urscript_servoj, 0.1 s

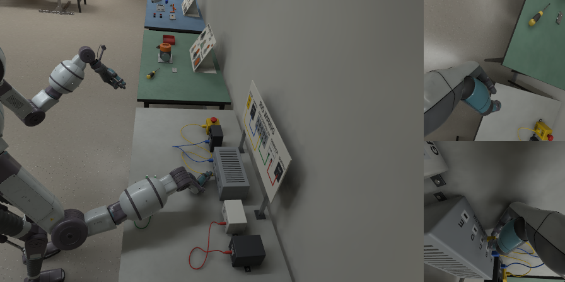R joints 47 27 -12 81 51 -59 163, 897 -307 841, 90 41 -11, -16 8 -98, 1, tips 23 42 153, 24 71 155, 9 56 78. L joints 31 23 23 115 41 -100 119, 668 432 967, 67 -64 -37, 0 -50 86, 10, tips 22 -36 153, 23 -80 155, 9 -54 93. Torso joints 492. Base. Camera 362 -1087 1885, 42 63 -65, 88 -45 14
servoj([0.8119, 0.4735, -0.2155, 1.4176, 0.8846, -1.0280, 2.8465]) # right
rq_move(252) # right
set_thumb([0.023, 0.042, 0.153]) # right
set_index([0.024, 0.071, 0.155]) # right
set_middle([0.009, 0.056, 0.078]) # right
servoj([0.5419, 0.4026, 0.4038, 2.0042, 0.7235, -1.7477, 2.0762]) # left
rq_move(233) # left
set_thumb([0.022, -0.036, 0.153]) # left
set_index([0.023, -0.080, 0.155]) # left
set_middle([0.009, -0.054, 0.093]) # left
set_torso([0.492])
set_base([0.000, 0.000, 0.0000])

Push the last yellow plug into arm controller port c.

servoj([0.8064, 0.4704, -0.2131, 1.4149, 0.8822, -1.0043, 2.8310]) # right
rq_move(255) # right
set_thumb([0.024, 0.050, 0.151]) # right
set_index([0.025, 0.062, 0.152]) # right
rq_move(232) # left
set_thumb([0.021, -0.036, 0.153]) # left
set_middle([0.009, -0.054, 0.092]) # left
